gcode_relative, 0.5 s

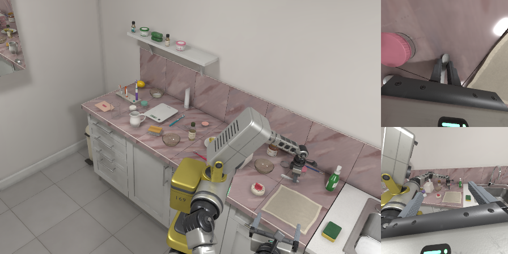R 303 -249 526, 10 99 -7, 99 -9 12, 110. L 426 586 14, 8 0 -100, -11 -99 0, 14. Base. Camera 203 -979 1325, -23 79 -57, 94 33 8

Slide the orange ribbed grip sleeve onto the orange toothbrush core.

T2 G91 G1 X-0.1 Y0.2 Z-1.1 A0.0 B0.0 C0.0 S0.0
